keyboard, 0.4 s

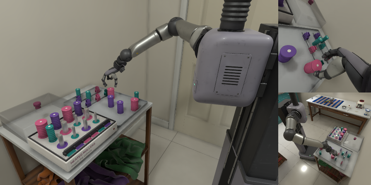R -163 429 953, 0 100 0, -98 0 19, 46, tips 13 10 105, 20 68 105, 5 68 105, -8 34 55. Base. Camera 521, 0 45 89, 100 -1 0

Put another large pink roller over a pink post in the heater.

> a1 f21 x1 thumb 0 2 0 index 0 -1 1 middle 0 -2 0
